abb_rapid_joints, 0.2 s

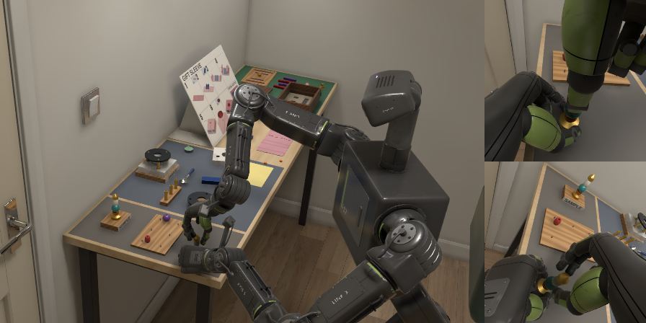R joints 107 30 -121 115 66 -87 133, 465 -165 80, 0 2 -100, 70 -71 -2, 24, tips 14 28 124, 24 67 126, 6 67 125, -10 42 59, -21 40 54. L joints 52 14 -77 91 33 -37 82, 467 -165 12, -16 -69 -70, -97 25 -3, 14, tips 18 -27 124, 16 -66 125, 6 -45 63, -10 -43 56, -22 -42 51. Torso joints 419. Base. Camera 622 1174 1094, -17 -85 -49, -99 15 8
T_ROB_R: MoveAbsJ [107.5,29.8,-120.6,115.2,66.3,-87.2,133.3], vmax, fine, tool0;
T_ROB_R: g_MoveTo 24.5;
T_ROB_R: Set_thumb [14.3,27.9,124.1];
T_ROB_R: Set_index [24.3,67.2,125.7];
T_ROB_R: Set_middle [6.0,67.4,124.9];
T_ROB_R: Set_ring [-9.8,41.6,59.3];
T_ROB_R: Set_little [-21.5,40.0,53.7];
T_ROB_L: MoveAbsJ [52.0,14.3,-77.1,90.7,33.1,-37.5,82.2], vmax, fine, tool0;
T_ROB_L: g_MoveTo 13.5;
T_ROB_L: Set_thumb [18.1,-27.0,124.4];
T_ROB_L: Set_index [15.7,-65.9,124.7];
T_ROB_L: Set_middle [6.2,-45.1,62.8];
T_ROB_L: Set_ring [-9.9,-42.9,55.7];
T_ROB_L: Set_little [-21.7,-41.7,51.2];
Set_torso [419.3];
Set_base [0.0,0.0,0.0];

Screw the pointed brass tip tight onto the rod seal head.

T_ROB_R: MoveAbsJ [110.4,38.1,-124.6,122.1,54.9,-72.8,113.6], vmax, fine, tool0;
T_ROB_R: g_MoveTo 25.0;
T_ROB_R: Set_thumb [14.5,28.1,124.1];
T_ROB_R: Set_index [24.2,66.8,125.6];
T_ROB_R: Set_middle [6.0,66.8,125.4];
T_ROB_R: Set_ring [-9.8,40.7,65.0];
T_ROB_R: Set_little [-21.1,38.7,56.4];
T_ROB_L: MoveAbsJ [52.0,14.2,-77.1,90.6,33.1,-37.6,82.2], vmax, fine, tool0;
T_ROB_L: g_MoveTo 0.0;
T_ROB_L: Set_thumb [17.3,-37.5,122.1];
T_ROB_L: Set_index [16.5,-55.3,122.2];
T_ROB_L: Set_middle [6.2,-44.4,62.5];
T_ROB_L: Set_ring [-10.0,-43.1,55.3];
T_ROB_L: Set_little [-21.2,-41.2,51.6];
